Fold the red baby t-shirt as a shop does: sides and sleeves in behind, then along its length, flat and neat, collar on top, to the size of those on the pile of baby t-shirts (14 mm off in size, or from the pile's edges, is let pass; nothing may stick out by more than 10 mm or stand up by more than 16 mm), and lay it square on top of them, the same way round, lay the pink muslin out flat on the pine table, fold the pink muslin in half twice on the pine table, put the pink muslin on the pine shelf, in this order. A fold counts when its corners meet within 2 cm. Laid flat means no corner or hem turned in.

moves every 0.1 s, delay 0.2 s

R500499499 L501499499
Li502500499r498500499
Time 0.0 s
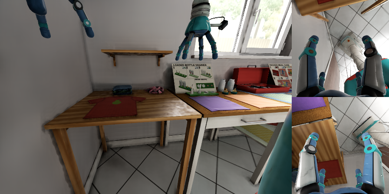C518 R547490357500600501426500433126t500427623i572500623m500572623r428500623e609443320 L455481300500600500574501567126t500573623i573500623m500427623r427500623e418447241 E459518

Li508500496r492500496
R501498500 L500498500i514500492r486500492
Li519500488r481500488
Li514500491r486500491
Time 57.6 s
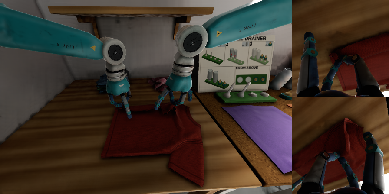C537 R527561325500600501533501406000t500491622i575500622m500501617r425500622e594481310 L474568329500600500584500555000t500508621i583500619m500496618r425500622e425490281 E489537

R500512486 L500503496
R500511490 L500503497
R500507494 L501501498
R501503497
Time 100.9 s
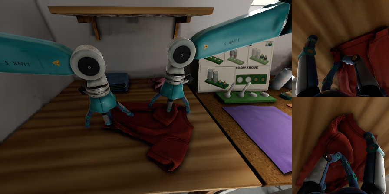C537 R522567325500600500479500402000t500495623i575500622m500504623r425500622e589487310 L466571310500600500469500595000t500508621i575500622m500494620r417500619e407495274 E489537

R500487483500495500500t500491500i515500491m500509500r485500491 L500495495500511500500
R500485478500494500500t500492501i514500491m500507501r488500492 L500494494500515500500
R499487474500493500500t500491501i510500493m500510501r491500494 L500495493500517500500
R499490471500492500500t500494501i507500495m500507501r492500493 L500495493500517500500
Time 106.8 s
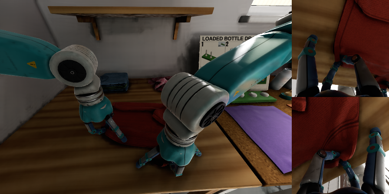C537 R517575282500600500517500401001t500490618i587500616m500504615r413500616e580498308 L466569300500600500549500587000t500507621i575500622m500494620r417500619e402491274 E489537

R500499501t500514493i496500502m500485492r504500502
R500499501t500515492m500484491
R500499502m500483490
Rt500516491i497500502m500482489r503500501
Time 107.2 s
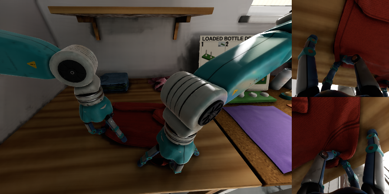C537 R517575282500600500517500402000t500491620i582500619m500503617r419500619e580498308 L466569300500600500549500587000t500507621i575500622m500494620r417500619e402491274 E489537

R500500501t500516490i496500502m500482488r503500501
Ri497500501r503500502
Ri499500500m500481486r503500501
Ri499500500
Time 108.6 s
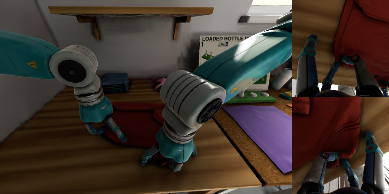C537 R517574283500600500517500401000t500491621i577500621m500504619r425500622e580498308 L466569300500600500549500587000t500507621i575500622m500494620r417500619e402491274 E489537

R511491490500499500500 L500502495500510500500
R511487493 L500500497500507500500
R510484497 L500497499500502500500
R507482500 L500496501500497500500
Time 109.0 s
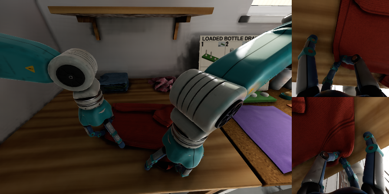C537 R520572280500600500519500402000t500491621i575500622m500504619r425500622e583497308 L466570298500600500558500581000t500507621i575500622m500494620r417500619e402491274 E489537

R503482502500501500500 L500495502500495500500
R501483506500502500500e502486504 L500495502500494500500
R501484510500502500500 L500495502500493500500
R500485513500502500500 L500496503500493500500
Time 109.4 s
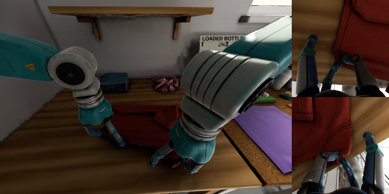C537 R523566280500600500518500402000t500491621i575500622m500504619r425500622e586493309 L466569299500600500555500584000t500507621i575500622m500494620r417500619e402491274 E489537

R500486515500503500500 L500496503500493500500
R500488517500503500500 L501496503500493500500
R500490516500503500500 L501496503500493500500
R500491515500504500500 L501496503501493500500
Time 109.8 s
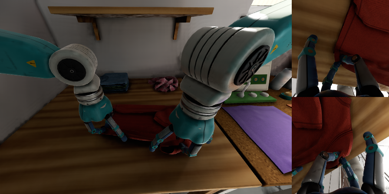C537 R523560287500600500514500401000t500491621i575500622m500504619r425500622e588487311 L466568300500600500546500589000t500507621i575500622m500494620r417500619e402491274 E489537

R500491516500504500500 L500496503501492500500
R500492517501504500500 L500497503500491500500
R500493516501505500500 L500497503500491500500
R500494517500505500500 L501497503500492500500
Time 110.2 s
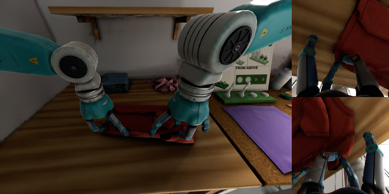C537 R523557293500600500509500400000t500491621i575500622m500504619r425500622e590484311 L466568302500600500535500594000t500507621i575500622m500494620r417500619e402491274 E489537

R500495516500504500500 L501497504500493500500
R500496513500503500500 L501498503500494500500
R500497509500503500500 L501498502500495500500
R500498505
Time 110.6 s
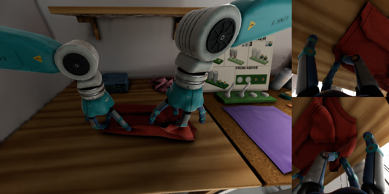C537 R523555301500600500502500400000t500491621i575500622m500504619r425500622e591482311 L466567304500600500524500597000t500507621i575500622m500494620r417500619e403491274 E489537

hold
hold
hold
hold
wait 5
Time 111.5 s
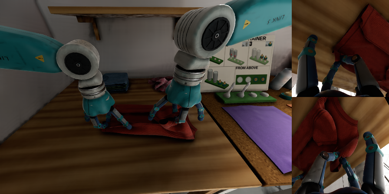C537 R522555303500600500500500400000t500491621i575500622m500504619r425500622e592481311 L466567304500600500521500598000t500507621i575500622m500494620r417500619e403491274 E489537

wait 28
R501498500
R501499504500501500500 L500498499500498500500
R500500508500503500500 L500498500500496500500
R500502511500504500500e498498501 L500499500500494500500
R500504513500505500500 L501500500500493500500
R500504515500506500500 L501501500500492500500
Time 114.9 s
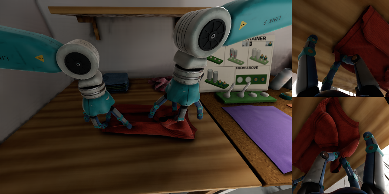C537 R523555305500600500497500400000t500491621i575500622m500504619r425500622e592481311 L466567304500600500517500599000t500507621i575500622m500494620r417500619e403492274 E489537

R500505514500506500500 L500500500500492500500
R500506513501505500500 L500501500500492500500
R500507511501506500500 L500501500500492500500
R500509511500506500500 L500501500500492500500
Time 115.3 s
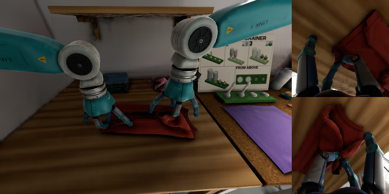C537 R523558311500600500489500401000t500491621i575500622m500504619r425500622e592481311 L466568305500600500506500600000t500507621i575500622m500494620r417500619e404493274 E489537

R500510510500506500500 L500501500500492501500e502499501
R500510509500506500500 L500502501500492501500
R501510508501506500500 L500501501500493500500
R501508505501505500500 L500501500500494499500
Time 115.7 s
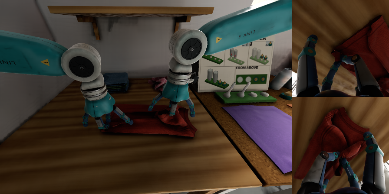C537 R522562316500600500480500402000t500491621i575500622m500504619r425500622e591484311 L466569305500600500494500600000t500507621i575500622m500494620r417500619e404494274 E489537

R500505503500503500500 L500500500501496500500
R500502501
hold
hold
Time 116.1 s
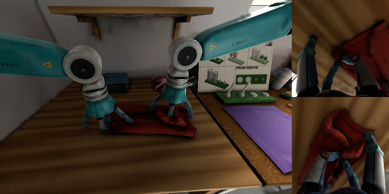C537 R523566319500600500475500403000t500491621i575500622m500504619r425500622e590487310 L466570305500600500486500599000t500507621i575500622m500494620r417500619e405494274 E489537

hold
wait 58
R500498501497499500500 L500498499497500499500
R500498503493497500500 L501498500495501499500
R500499504490495501500 L501498501492502499500
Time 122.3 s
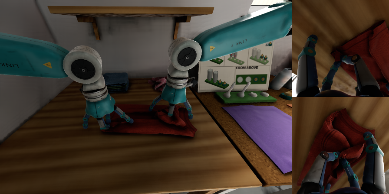C537 R523566319500600500475500403000t500491621i575500622m500504619r425500622e590487310 L466570305500600500486500599000t500507621i575500622m500494620r417500619e405494274 E489537

R501499505488494501500 L500498501490502499500
R501499506487494501500 L500498501489502499500
R500499506487493501500 L500498501490503499500
R500500506487493501500 L500498500490503500500
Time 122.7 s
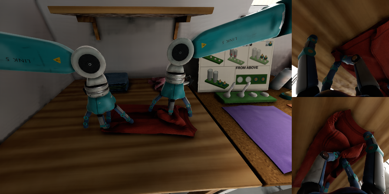C537 R523567321500599484482484403000t500491621i575500622m500504619r425500622e588488310 L466570306501599487489513598000t500507621i575500622m500494620r417500619e407495275 E489537

R501499506487494501500 L500498500490502500500
R500499505487494501500 L500498501490502499500
R500500504489494501500 L500498501491502499500
R500500503491495501500 L500499500493502500500
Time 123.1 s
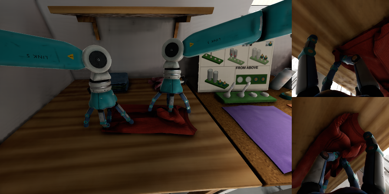C537 R523567323501594465491465407000t500491621i575500622m500504619r425500622e583490311 L466570306502596472492528596000t500507621i575500622m500494620r417500619e412495276 E489537

R500499502494497501500 L501499500495501500500
hold
hold
R501498499500500500500
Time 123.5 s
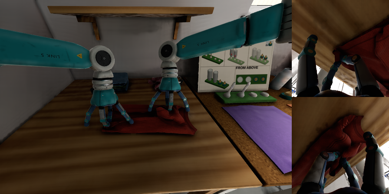C537 R523567324502589454498454411000t500491621i575500622m500504619r425500622e578493310 L466570306502593463495537593000t500507621i575500622m500494620r417500619e417496277 E489537

hold
hold
R500497502m500481487r499500500 L499497502r497500498
R500496505t500511493i506500497m500488492r494500497 L499496504t500498499i506500497m500504498r496500498
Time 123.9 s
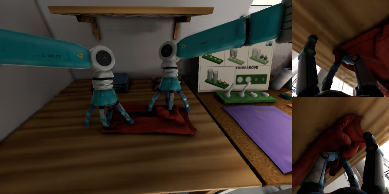C537 R523567324502589454498454411000t500491621i575500622m500504619r425500622e578493310 L466570306502593463495537593000t500507621i575500622m500494620r417500619e417496277 E489537

R499495506t500499499i512500494m500504501r486500492 L500496506t500506501i513500493m500493501r491500493
R500495505t500494501i516500491m500511504r484500490 L501496506t500507502i516500490m500491503r493500495
R500495505t500484501m500522504r485500490 L500495506t500516502i514500490m500482503r490500492
R500495506t500492502i509500493m500513504r490500493 L500495506t500506501i510500492m500492502r493500494
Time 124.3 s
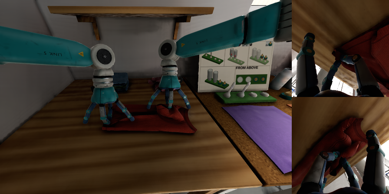C537 R523566326502588453498454412002t500490621i583500618m500505619r417500617e577492311 L466569308502593463495537593005t500510622i584500618m500492621r413500616e418496278 E489537

R500494506t500489501m500514501r495500496 L500495507t500510500m500488500
R500494506t500496500m500505500r498500498 L500495507t500503500m500496500r497500497
R500494506t500489500i503500497m500511500 L500495507t500510500m500489500r498500498
R499494506t500497500m500504500 L500495507t500504500m500496500
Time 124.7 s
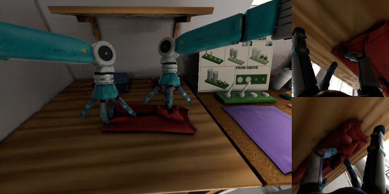C537 R523564329502588453498454411033t500477623i593500612m500523623r405500609e575491311 L466568311502593463494537593030t500522623i595500609m500478623r407500611e420495279 E489537

R500495506t500491500i503500497m500510500 L500495507t500510500m500489500
R500496505t500497500m500504500 L500496506t500503500m500496500r498500498
R500496503t500489500m500511500 L500497504t500510500m500489500
Rt500486500m500514500 L500497502t500515500m500485500r498500498
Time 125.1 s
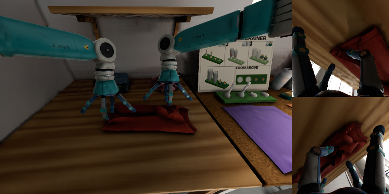C537 R523562332502589453498454411050t500468623i592500612m500531623r404500608e573490311 L466566315502593463495537593048t500531623i596500609m500470623r408500612e423494280 E489537

R500498500 Lr498500498
hold
hold
hold
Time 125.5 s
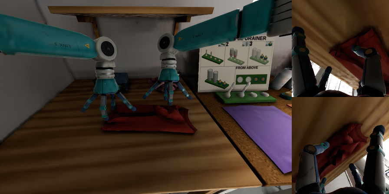C537 R523562332502588453498454411076t500455623i592500612m500544623r404500608e573490312 L466566316502593463495537593076t500545623i596500609m500456623r409500613e424493280 E489537

hold
R504498497504499500500 L502499500503501500500t500499500
R508498493509499500500t500501500 L506499501507502500500m500501500r494500495
R512499488513498501500 L509498501511502500500t500495500i499500501m500507500r495500495
R514500485516498501500m500499500 L511499502513502500500t500498500i501500500m500502500r495500495
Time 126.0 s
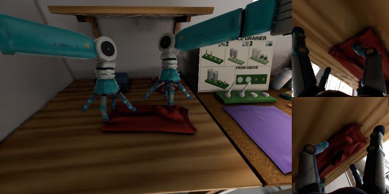C537 R524562332502590457498457410079t500454623i592500612m500546623r404500608e574490312 L466566316501594466495534594079t500546623i596500609m500454623r410500614e424493280 E489537

R514501482518498501500 L512500502514502500500t500496500i500500501m500506500r497500497
R512502480518498502500t500501500m500498500 L512501503514502500500t500499500i501500500m500501500
R510507479516498502500m500499500 L511503503513502500500m500499500
R508511480513498501500 L509505503511502500500m500499500
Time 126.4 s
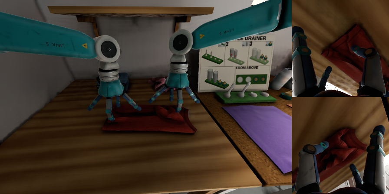C537 R529563327502598481502481402078t500454623i592500612m500545623r404500608e589485311 L471566318500599484498516599070t500542623i596500609m500459623r408500612e420492280 E489537

R505515483509498501500 L507508502508502500500
R504515488506498501500 L505509501505501500500
R502509493 L503505500503501500500t500499500
R501502497501500500500
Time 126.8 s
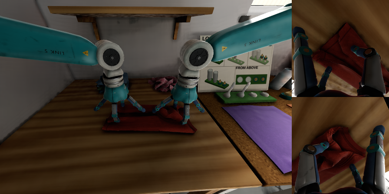C537 R532569320500600498505498400076t500455623i592500612m500545623r404500608e597485308 L475570320500600498501502600071t500542623i595500609m500458623r408500612e419492280 E489537

hold
hold
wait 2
R500500499 L500500499
R500503499 L500502499
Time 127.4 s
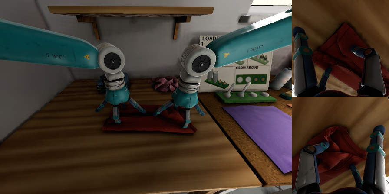C537 R533570319500600500505500400076t500455623i592500612m500545623r404500608e598487308 L475571320500600500502500600070t500541623i595500609m500458623r408500612e420493279 E489537

R500504499 L500504499
R500503499 L500503500
R500503500 L500503500
R500503500 L500503499
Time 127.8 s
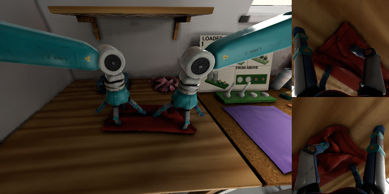C537 R533572319500600500505500400076t500455623i592500612m500545623r404500608e597488307 L475572320500600500502500600070t500541623i595500609m500458623r408500612e420494279 E489537

hold
hold
hold
R500500498t500497500m500502500 L500499499t500503500m500498500
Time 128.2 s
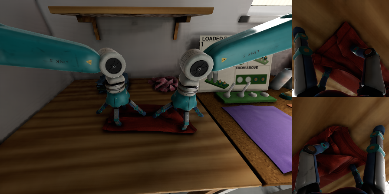C537 R532573319500600500505500400076t500456623i592500612m500545623r404500608e597489308 L475574320500600500502500600070t500541623i595500609m500458623r408500612e421495279 E489537

R501500497t500494500m500505500 L500499498t500505499m500495500
R501500496t500494500m500506500 L500499497t500505499
R501500496t500494500m500506500 L500499497t500505499m500494500
R501500496t500493500m500508500 L500499497t500505500m500493500
R501500496t500493500m500508500 L500499497t500506500m500491500
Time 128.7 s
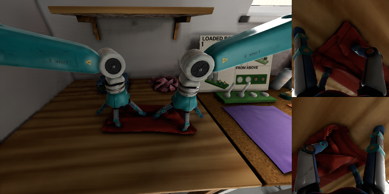C537 R532573318500600500505500400083t500452623i592500612m500547623r404500608e597489307 L475574319500600500502500600076t500546623i595500609m500456623r408500612e420495279 E489537

Rt500492500m500510500e499498501 L500499497m500491500
R501500496m500510500 L500499497t500506500m500491500
R501500496t500493500m500511500 L500499497t500505501m500492500
R501500496m500509499 L500499497
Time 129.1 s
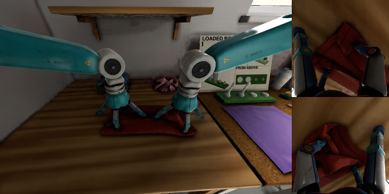C537 R532573317500600500505500400095t500445623i592500612m500553623r404500608e597489307 L475574318500600500502500600089t500552622i595500609m500449623r408500612e420495279 E489537

L500499497t500501501
Rm500504499 Lt500497500m500499500
Rt500507500m500495501r500500501 Lt500491500i500500499m500508501
Rt500515500i502500499m500482502r503500503 Lt500487499i497500502m500514500r499500500
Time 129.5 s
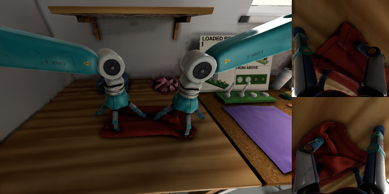C537 R533573316500600500505500400108t500440623i592500612m500562623r404500608e597488308 L475574317500600500502500600097t500556624i595500609m500445623r408500612e419495279 E489537

Rt500523499i499500501m500470500r505500504 Lt500488499i495500504m500516499r503500502
Rt500525498i496500503m500466497r507500506 Li495500504m500513499r505500504
Ri494500504m500477496r506500505 Lt500494500i496500503m500509500r505500504
Rt500513498i494500504m500487496r504500503 Lt500492499m500509499r506500504
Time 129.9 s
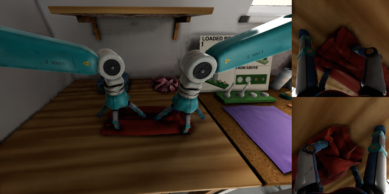C537 R533573316500600501505501400072t500456623i592500612m500542624r408500612e597488308 L475574317500600500502500600072t500543623i589500615m500457623r409500613e419495279 E489537

Rt500514498i494500504m500490497r504500503 Lt500493500m500506500r503500502
Rt500510499i494500504m500495499 Lt500494500i501500499m500505500
Rt500505500i494500503m500499501 Li503500498
Rt500502501i496500502m500502502 Li505500496r499500499
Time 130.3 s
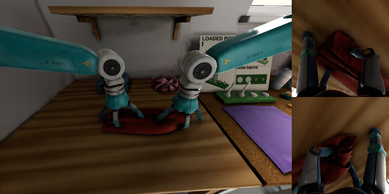C537 R533574316500600500505500400033t500476620i585500617m500522620r413500616e597489307 L475574317500600500502500600057t500535622i585500617m500465622r415500617e419495278 E489537

Rr499500499 Lt500498500i506500495r498500498
Rt500501501i501500500r498500498 Li506500496
Rt500500501i503500498m500501501r497500497 Lr497500498
Ri505500497r495500496 Li505500496r496500498
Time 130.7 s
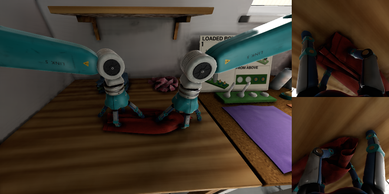C537 R533574316500600500505500400031t500479621i580500620m500523621r415500617e597489307 L475574317500600500502500600053t500532622i587500616m500466622r414500616e419495279 E489537

Ri506500496m500501501r494500495 Li504500497r496500497
Rt500499501i506500496m500501501r493500495 Li502500498r497500498
Ri506500496r493500494 Lm500500501r498500498
Rm500501500r493500495 Lt500500501i501500499r498500498
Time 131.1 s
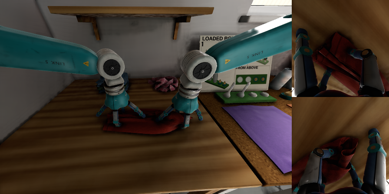C537 R533573316500600500505500400032t500479622i586500616m500524622r414500617e597488307 L475574317500600500502500600052t500532622i592500612m500466622r409500613e419495279 E489537

Ri504500497 Lr498500498
Ri503500498r495500496
Ri503500498 Lt500499500i501500499m500501500
Rt500497502m500503501r497500497 Lt500501500m500499500
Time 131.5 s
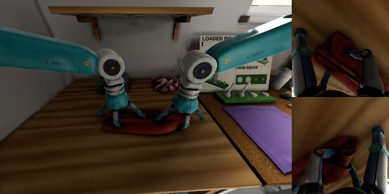C537 R533573316500600500505500400033t500479622i591500613m500525623r409500613e597488307 L475574317500600500502500600052t500532623i593500611m500466623r409500613e419495279 E489537

Rt500484503i502500498m500514502r498500498 Lt500509501i501500499m500492501
Rt500468502i502500498m500528501r497500498 Lt500519501i502500498m500483501
Rt500464501i503500497m500530500 Lt500521500i502500498m500480500
Rt500467498 Lt500518498m500481499
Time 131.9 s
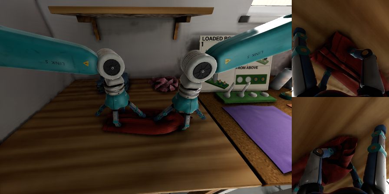C537 R533573316500600500505500400046t500473623i593500611m500533624r407500612e597488308 L475574317500600500502500600059t500536624i594500610m500464623r408500612e419495279 E489537

Rt500477496 Lt500512498m500484498
Rt500485496 Lt500508498m500488498
R500499500500500500500m500502499
Rt500497499 Lt500499500
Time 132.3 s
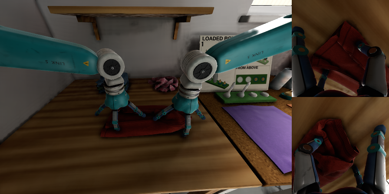C537 R533574316500600500505500400109t500436622i593500611m500558624r404500609e597488307 L475574317500600500502500600100t500558623i596500608m500444623r408500612e419495278 E489537

Rt500501500 Lt500496501m500498500
Rt500503501 Lm500500501r497500497
R500496499t500505502 L501497499t500495501m500506502r496500496
R500494499t500505502 L501495499t500492501i499500502m500514502r497500498
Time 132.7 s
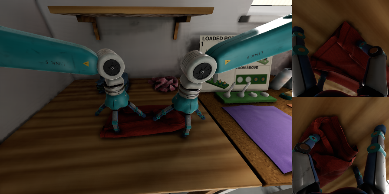C537 R533574316500600500505500400114t500432620i594500611m500559623r404500608e597489307 L475574317500600500502500600105t500558622i596500608m500439622r408500612e419495278 E489537

R500493499t500506502 L500492500t500489501i496500503m500519501r501500500
R500492499t500505501 L500491500i495500504m500516500r504500503
R500490500 L500490500t500494500i495500504r505500504
R501489500 L500489499t500509499i503500498m500489499r495500496
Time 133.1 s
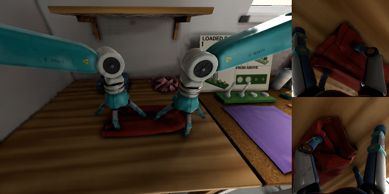C537 R533572316500600500505500400108t500438623i594500611m500560623r404500608e598488307 L475572317500600500502500600081t500548624i594500610m500454624r408500612e419494279 E489537

R500490499 L500489500
R500492499 L500492500i504500497m500488500r496500496
Lt500503500r497500497
Lm500498500r497500497
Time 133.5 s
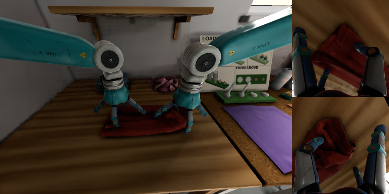C537 R533568316500600500505500400106t500440623i594500611m500560623r404500608e598486308 L475569318500600500502500600092t500554623i595500609m500448623r407500611e418492279 E489537

Lr498500498
hold
R500498500500499500500t500501500m500498500 L498497499
R501496501500497500500t500506501i502500498m500490501r501500501 L493495499r498500498
R502494503500494500500t500501500m500497500r499500500 L488494499r498500498
R503494505500492500500t500503500m500495500 L484494499
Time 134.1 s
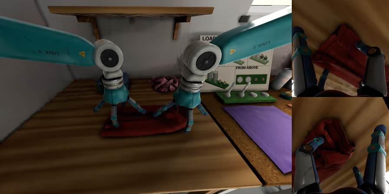C537 R533568316500600500506500400105t500441623i594500611m500559623r404500608e599485308 L475568317500600500502500600097t500556623i596500609m500445623r408500613e417492279 E489537

R503496506500491500500t500509500m500496500 L483495499
R502498506500491500500t500509500i503500497 L484497499
R501499506500492500500t500502500m500495500 L488500498r496500497
R501500505501494500500t500499500r499500499 L492501499
